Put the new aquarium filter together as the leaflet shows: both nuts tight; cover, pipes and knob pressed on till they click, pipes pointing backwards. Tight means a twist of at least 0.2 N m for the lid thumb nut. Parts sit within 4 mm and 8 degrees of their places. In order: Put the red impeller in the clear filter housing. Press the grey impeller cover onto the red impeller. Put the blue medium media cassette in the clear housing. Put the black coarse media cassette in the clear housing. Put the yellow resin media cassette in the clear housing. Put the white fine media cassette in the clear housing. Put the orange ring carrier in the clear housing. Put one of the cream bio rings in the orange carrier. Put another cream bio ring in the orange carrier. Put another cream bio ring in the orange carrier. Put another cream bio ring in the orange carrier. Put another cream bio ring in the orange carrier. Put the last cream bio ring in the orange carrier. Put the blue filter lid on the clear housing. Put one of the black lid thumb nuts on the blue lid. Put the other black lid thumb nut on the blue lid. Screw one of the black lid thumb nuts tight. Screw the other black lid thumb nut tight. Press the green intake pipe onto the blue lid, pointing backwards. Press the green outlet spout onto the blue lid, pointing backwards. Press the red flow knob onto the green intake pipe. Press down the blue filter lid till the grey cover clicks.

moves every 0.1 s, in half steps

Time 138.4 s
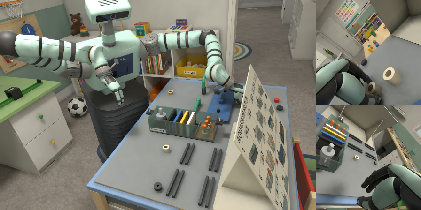C532 R447613442500600500556500417017t512524605i520554605m505555606e367543438 L583646466523597494406523527013t513479604i513446606m506463562e553588548

Li501509497
L499492502t501488497i501510497m500500497
L497472500
L494446498m500500497
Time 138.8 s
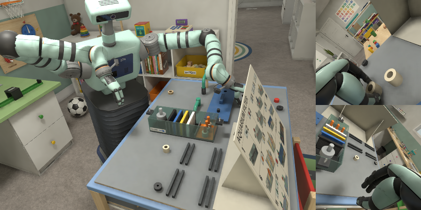C532 R447613442500600500556500417017t512524605i520554605m505555606e367543438 L583643466522597494406523526011t513478604i513446605m506463558e553587548

L479422488e495468488
L459404471500502500500e491462474
L437410450500504500500m500500498e486470452
L419434435500504500500e480482431
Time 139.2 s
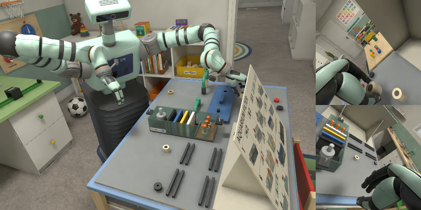C532 R447613442500600500556500417017t512524605i520554605m505555606e367543438 L574625459522597493407523528011t513478604i513446605m506463556e551580543

L408458423500504500500e471488416
L402476421500506500500m500500498e463494407
L401488419500506500500e456498406
L401496419500506500500
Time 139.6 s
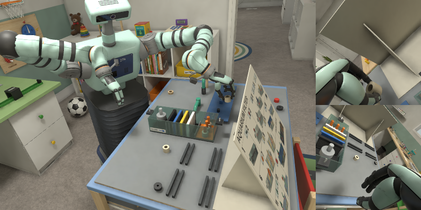C532 R447613442500600500556500417017t512524605i520554605m505555606e367543438 L553620441522597492408523532011t513478604i513446605m506463554e543577524

L402502421498506499500
L402510424498508499500
L419520438
L444530458497504500500
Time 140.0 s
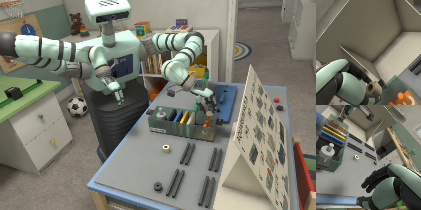C532 R447613442500600500556500417017t512524605i520554605m505555606e367544438 L533623424522597492409523535011t513478604i513446605m506463553e530580506

L470526477
hold
hold
hold
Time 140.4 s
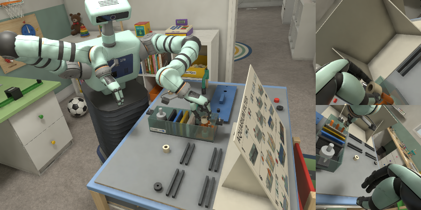C532 R447613442500600500556500417017t512524605i520554605m505555606e366544438 L529626421522597491410524536011t513478604i513446605m506463553e527582503

L499498504500500500500
hold
L500498503502500501500
L502504501505500507500
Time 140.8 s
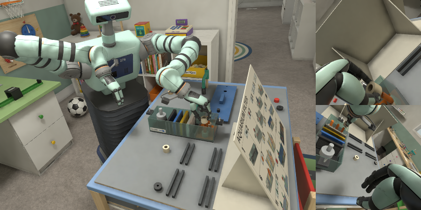C532 R447613442500600500556500417017t512524605i520554605m505555606e366544438 L529627421521597491410523536011t513478604i513446605m506463553e527582503

L504510501507500511500
L504516501504500508500
L502518501502500504500
L500522503502500501500
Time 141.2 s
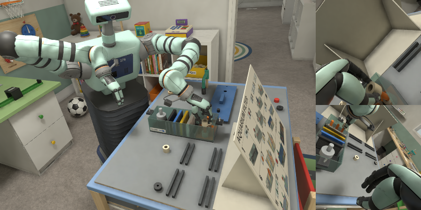C532 R447613442500600500556500417017t512524605i520554605m505555606e366544438 L530630420516599495409517537011t513478604i513446605m506463553e527584503

L499526504
L499530504
L500530503
L500516503
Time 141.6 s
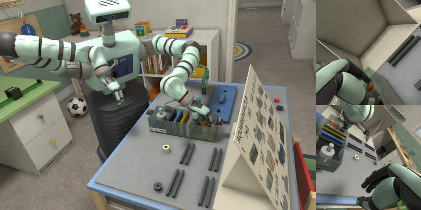C532 R447613442500600500556500417017t512524605i520554605m505555606e366544438 L530638421516599495409516537011t513478604i513446605m506463553e527588502

hold
hold
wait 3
L500498503
hold
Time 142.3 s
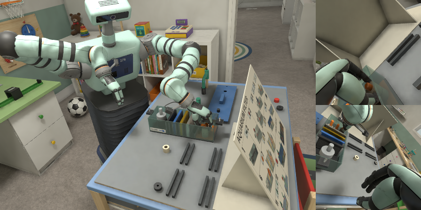C532 R447613442500600500556500417017t512524605i520554605m505555606e366544438 L530639421516599495409516537011t513478604i513446605m506463553e527589502

hold
Li501509498
L500494503t500495499i501505499
Lt500501500i500500499
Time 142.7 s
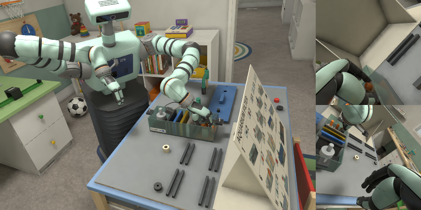C532 R447613442500600500556500417017t512524605i520554605m505555606e366544438 L530638421516599495409516537011t513478604i513446605m506463553e527589502

L499494504i500499500
L499494504t500502500i500499500
L500492503t500502500i500498500
L499490502t500503500i500498500
